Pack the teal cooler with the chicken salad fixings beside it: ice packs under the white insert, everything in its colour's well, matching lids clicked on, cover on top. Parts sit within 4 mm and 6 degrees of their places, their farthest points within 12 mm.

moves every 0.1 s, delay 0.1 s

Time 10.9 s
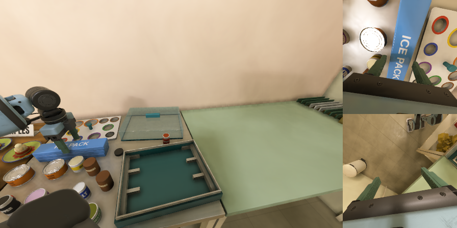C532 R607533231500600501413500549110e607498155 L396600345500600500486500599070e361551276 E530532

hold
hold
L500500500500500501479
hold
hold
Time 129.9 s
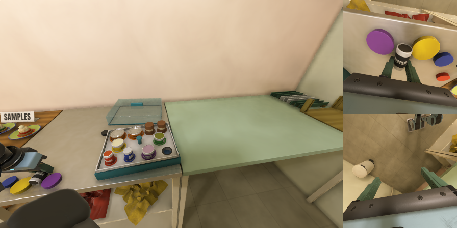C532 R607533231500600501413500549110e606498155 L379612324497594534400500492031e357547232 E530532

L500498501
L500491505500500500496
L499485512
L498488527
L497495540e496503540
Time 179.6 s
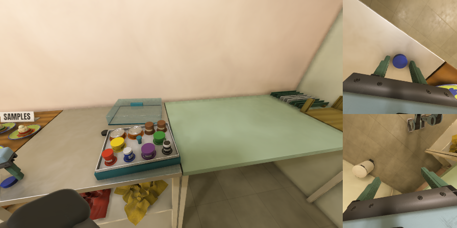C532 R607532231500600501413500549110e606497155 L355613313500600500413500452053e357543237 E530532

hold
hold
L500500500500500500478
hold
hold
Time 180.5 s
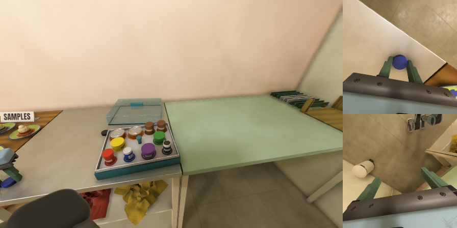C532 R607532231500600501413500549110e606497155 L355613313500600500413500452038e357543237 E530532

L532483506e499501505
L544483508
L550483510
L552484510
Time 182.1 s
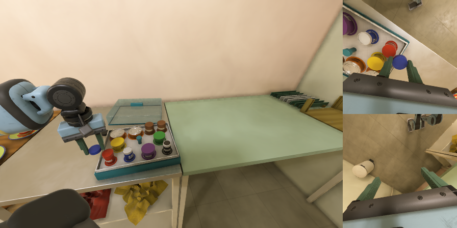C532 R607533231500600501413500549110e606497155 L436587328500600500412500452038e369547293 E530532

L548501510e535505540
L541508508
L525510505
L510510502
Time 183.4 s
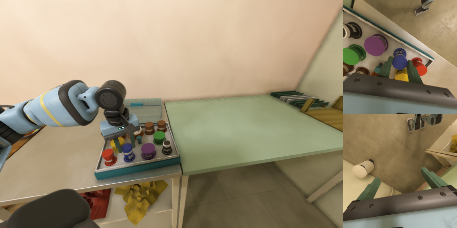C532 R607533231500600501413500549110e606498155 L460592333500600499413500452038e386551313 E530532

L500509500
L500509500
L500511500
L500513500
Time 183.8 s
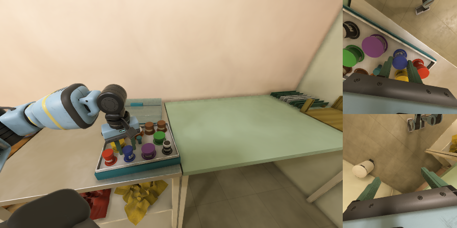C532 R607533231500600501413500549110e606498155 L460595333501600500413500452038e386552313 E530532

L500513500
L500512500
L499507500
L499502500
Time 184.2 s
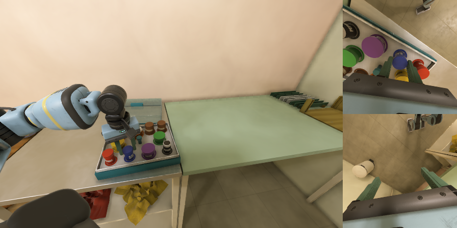C532 R607533231500600501413500549110e606498155 L460595333501600500413501452038e386552313 E530532

L500500500
hold
hold
hold
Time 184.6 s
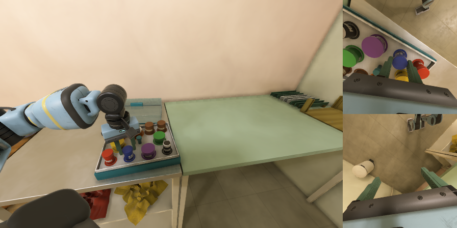C532 R607533231500600501413500549110e606497155 L460595333501600500413500452038e386552312 E530532

L500501500500500500515
hold
hold
hold
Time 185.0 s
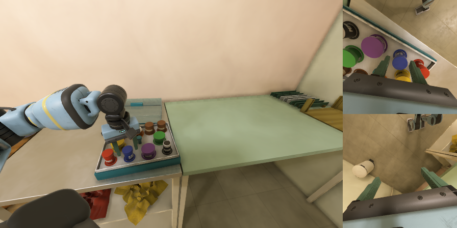C532 R607533231500600501413500549110e606497155 L460595333501600500412500452053e386552312 E530532

L499493501
L498482501
L491477509
L478480521
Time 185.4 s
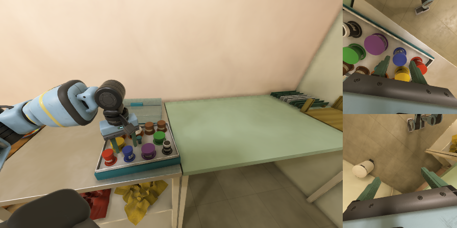C532 R607533231500600501413500549110e606497155 L459590333501600500412501452053e386552313 E530532

L467488531
L463500536
L462509537
L462511536
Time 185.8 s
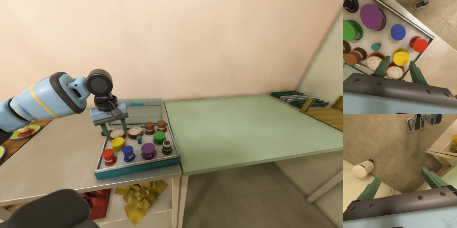C532 R607533231500600501413500549110e607498155 L443588349501600499413501452053e380550307 E530532

L463512536
L463513536
L463515536
L463516536
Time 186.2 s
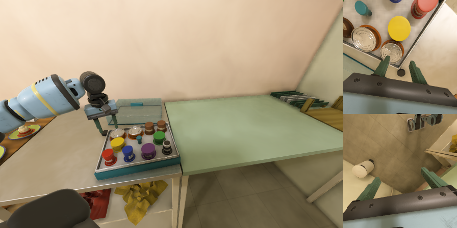C532 R607533231500600501413500549110e606498155 L429592363501600499413501452053e378551305 E530532

L465520535e504501505
L468525533e507503507
L476525525e506504506
L485524515
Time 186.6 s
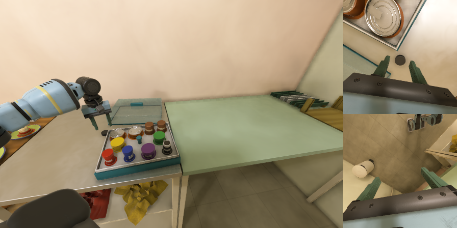C532 R607533231500600501413500549110e606498155 L413603378501600499413500452053e381552308 E530532

L494517507
L498508502
hold
hold
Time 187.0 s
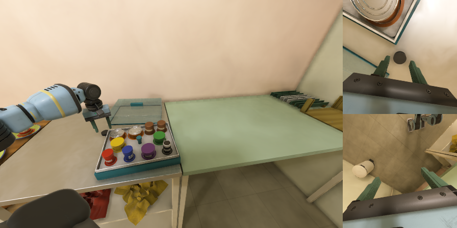C532 R607533231500600501413500549110e606497155 L411607380501600500412501452053e381553308 E530532

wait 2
L501508500
L501515500
L501516500
L500512500
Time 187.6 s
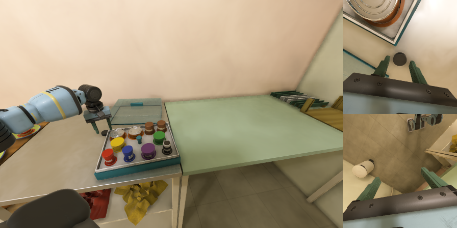C532 R607533231500600501413500549110e606497155 L411611380500600500413500452053e381554308 E530532

L500507500
hold
hold
L500500500500500500478
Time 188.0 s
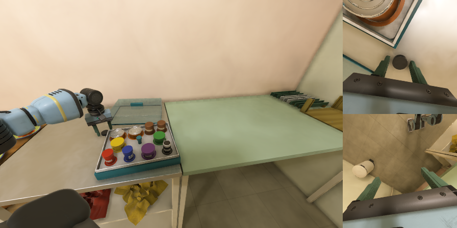C532 R607533231500600501413500549110e606497155 L411614380500600500413500452053e381555308 E530532

hold
hold
hold
L500498500
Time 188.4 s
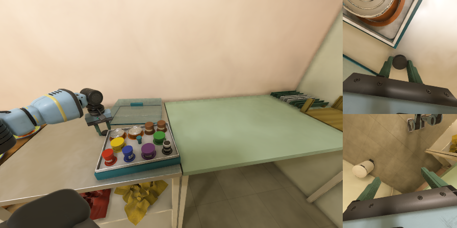C532 R607533231500600501413500549110e606497155 L411614380500600500413500452038e381555308 E530532

L501489500500500501492
L503477499
L510466496
L518461491
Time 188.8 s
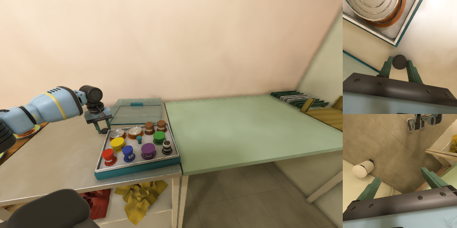C532 R607533231500600501413500549110e606497155 L412609380500600500413500451038e382554308 E530532

L529466486
L539477483
L545487481e508496508
L547493480
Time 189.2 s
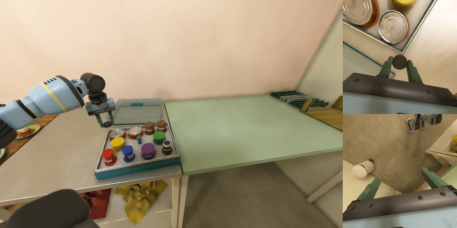C532 R607533231500600501413500549110e606497155 L424595374499600500413500452038e383552310 E530532

L546495479
L547496478
L547497479
L547497479
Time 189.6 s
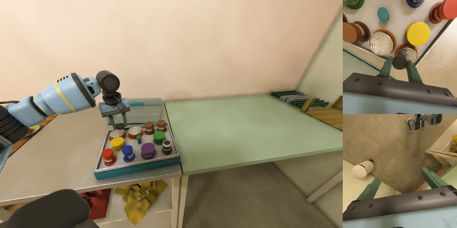C532 R607532231500600501413500549110e606497155 L444592365499600500413500452038e388551314 E530532

L547496479
L547496480
L547496479e529498516
L547497479e530497515
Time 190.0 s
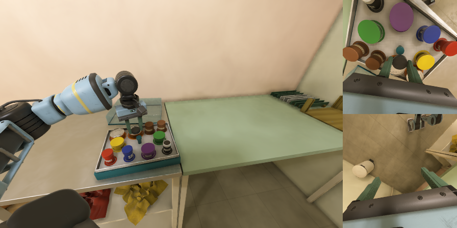C532 R607532231500600501413500549110e606497155 L467590355499600500413499452038e401552323 E530532

L547497479500500499500
L547498479
L543499481
L538501483
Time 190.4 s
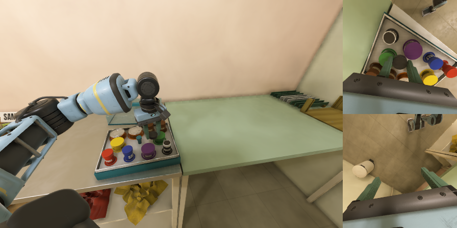C532 R607532231500600501413500549110e606497155 L485589347500600500413500452038e413552327 E530532

L526502489
L514503494
hold
L501501500
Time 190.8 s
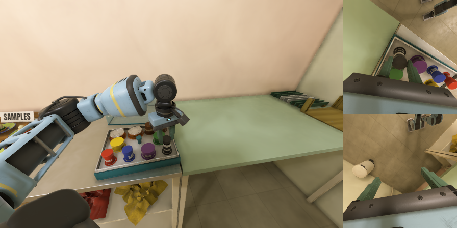C532 R607532231500600501413500549110e606497155 L497590341500600500413500452038e423553330 E530532

hold
hold
hold
L500505500
L500509501
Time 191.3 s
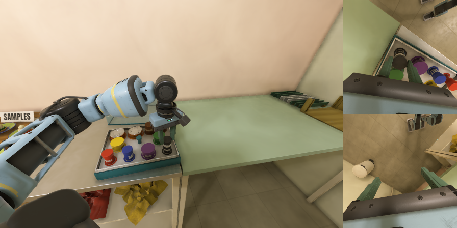C532 R607532231500600501413500549110e606497155 L498590341500600500413500452038e423554330 E530532

L499509501
L499508500
L500509500
L500509500e497501499
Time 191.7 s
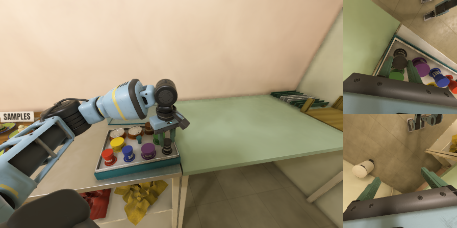C532 R607532231500600501413500549110e606497155 L497594341500600500413500452038e423555330 E530532

L500512500
L500514500
L500515500
L500513500
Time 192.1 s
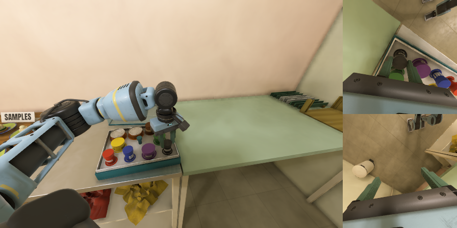C532 R607533231500600501413500549110e607498155 L498595342501600501413501451038e422556330 E530532

L500507500
L500502500
L500501500
hold
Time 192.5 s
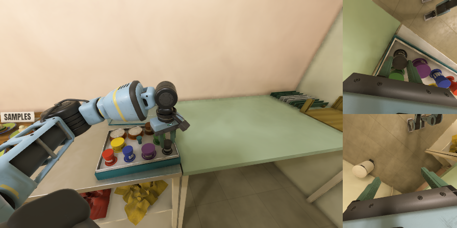C532 R607533231500600501413500549110e607498155 L498595342500600500413500452038e423555330 E530532

hold
L500501500500500500515
hold
hold
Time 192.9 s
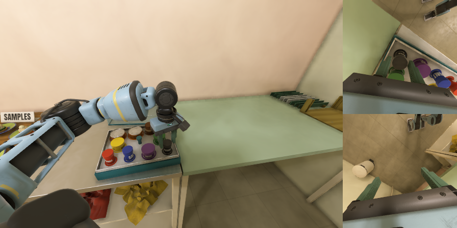C532 R607533231500600501413500549110e607498155 L498595342500600500413500452053e423555330 E530532

hold
L499494500
L499484500
L500478500e501486501
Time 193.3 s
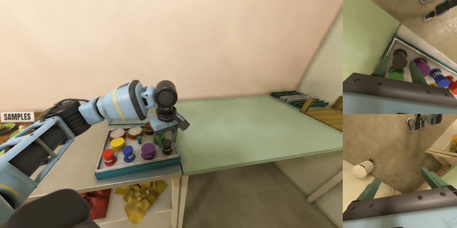C532 R607533231500600501413500549110e607498155 L497592342500600500413500451053e423554330 E530532

L501478500e501481501
L500483500e500483500
hold
hold
